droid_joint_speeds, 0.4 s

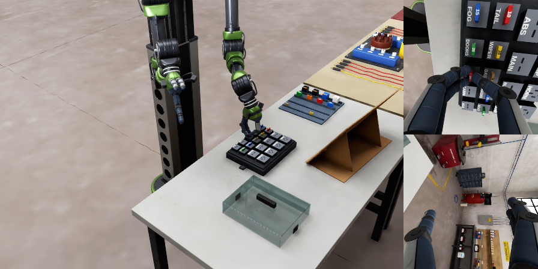R joints 31 -1 141 0 -100 -1, 503 -469 1259, 85 -49 -17, 15 -8 99, 126, tips 0 -75 146, 12 74 147, -12 74 147. L joints -40 7 88 -25 -70 -131, 455 -51 896, -10 -1 -100, 99 9 -10, 0, tips 0 9 144, 12 -8 146, -12 -8 146. Torso joints 763. Base. Camera 1425 -1189 1966, -61 54 -58, 68 73 -4

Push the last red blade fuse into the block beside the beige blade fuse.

[0.00, 0.00, 0.00, 0.00, 0.00, 0.00, 0.00, 0.000, 0.000, 0.000, 0.000, 0.000, 0.000, 0.000, 0.000, 0.000, 0.00, 0.00, -0.01, 0.00, 0.01, 0.01, 1.00, 0.000, 0.000, 0.000, 0.000, 0.000, 0.000, 0.000, 0.000, 0.000, 0.000, 0.000, 0.000, 0.000]
